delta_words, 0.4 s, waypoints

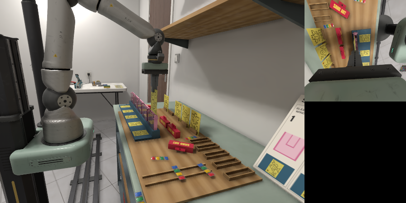R 13 129 707, 0 100 0, -95 0 -32, 0. Base. Camera 364, 1 26 97, 100 -3 0

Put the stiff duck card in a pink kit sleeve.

R down 40 away 1 close 1
